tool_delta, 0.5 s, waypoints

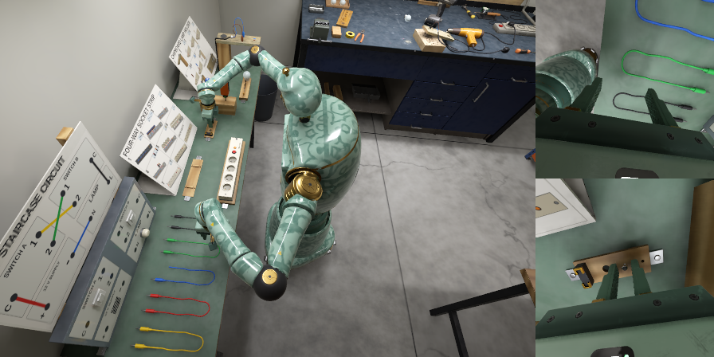R -242 1059 1052, 0 100 1, 8 -1 100, 22. L -142 995 392, 0 100 0, -100 0 7, 72. Base. Camera 1085, 5 83 56, 100 -6 0

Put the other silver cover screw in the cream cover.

R500500500500500499478 L500500500 B500500500
